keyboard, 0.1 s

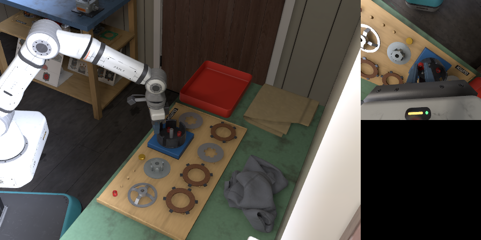R -38 1055 1081, 1 100 1, -20 -1 98, 16. Base. Camera 1188, 3 68 73, 100 -5 0

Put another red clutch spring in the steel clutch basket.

> d7 f4 w10 q3 x5
